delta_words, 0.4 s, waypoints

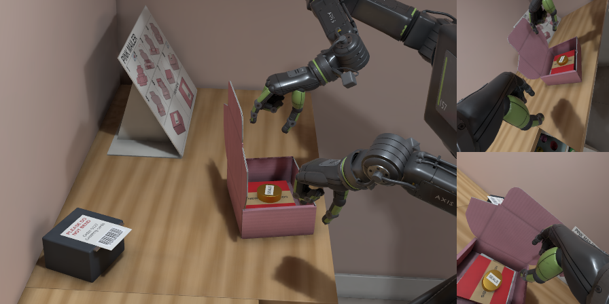R 107 667 1359, -32 94 -4, -94 -33 -9, 39, tips 15 10 125, 15 84 126, 6 43 75, -10 40 66, -21 39 60. L 175 696 1073, -15 98 16, 65 22 -73, 26, tips 15 -18 125, 15 -75 125, 6 -43 74, -10 -40 66, -21 -39 59. Base. Camera 872, 1 48 88, 100 -3 0

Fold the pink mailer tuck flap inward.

R left 38 up 71 near 5 tipnear 1 ccw 3 tipleft 6 close 15t500509500i500488500m500500499r500500499l500500499 L right 0 open 1t500500500i501500500m500500500r500500500l500500500
